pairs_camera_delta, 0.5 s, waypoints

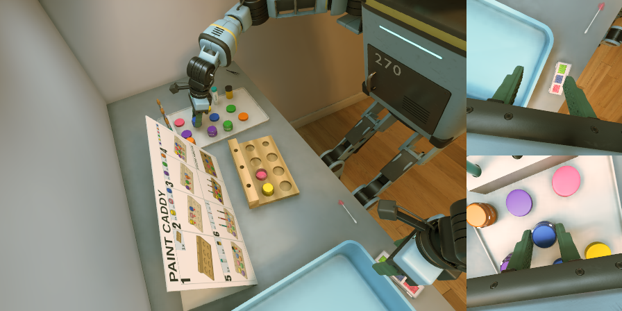R -141 -135 917, -19 65 74, -32 -75 58, 34. L 307 196 464, 1 50 87, 80 -53 30, 60. Base. Camera 683, -8 -59 -80

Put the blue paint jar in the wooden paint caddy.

R: position x=+57 y=+13 z=-76 grip=-6 | L: position x=+0 y=+0 z=+0 rotation rx=+0.0 ry=+0.1 rz=-0.1 | base forward=+0 left=+0 turn_left=+0.0
